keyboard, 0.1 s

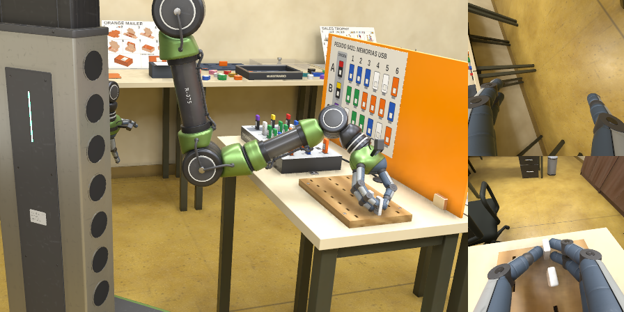R 353 460 1097, 9 62 -78, -98 -10 -19, 9, tips 0 -13 145, 12 13 146, -12 14 146. L -371 563 1813, 27 69 67, -26 72 -64, 126, tips 0 75 145, 12 -74 147, -12 -74 147. Base. Camera 1263, 2 31 95, 100 -5 0

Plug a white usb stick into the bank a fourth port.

R> x5 thumb 0 1 0
